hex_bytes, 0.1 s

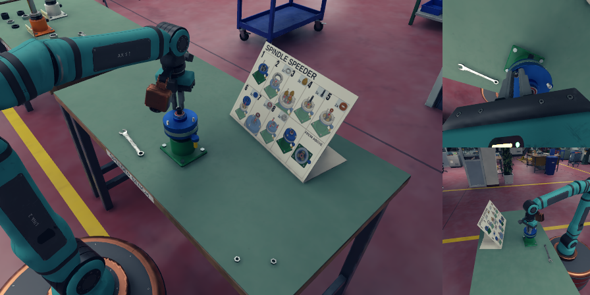R -143 634 921, 0 100 0, 97 0 -23, 12. Camera 789, 0 66 75, 100 1 0

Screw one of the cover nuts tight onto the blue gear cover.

800800800800800800ED0
